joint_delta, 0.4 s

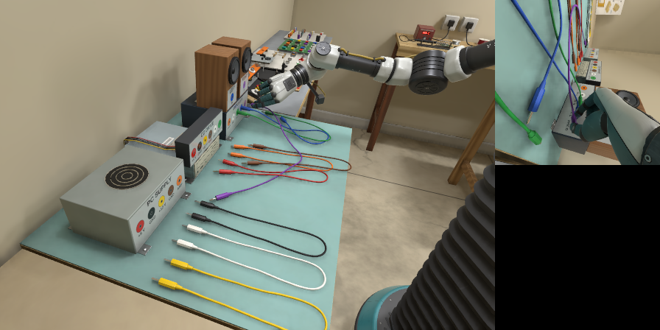R joints 28 44 64 87 -47 -118, 613 -533 55, 76 -32 -57, 43 90 7, 0, tips 13 35 124, 16 57 125, 7 44 64, -10 43 57, -22 42 52. Torso joints 338. Base. Camera 776 351 464, -13 -80 -59, -99 12 6

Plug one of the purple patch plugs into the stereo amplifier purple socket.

R531489469478482504499t501508498i501492497m500500500l500500500 B500500500
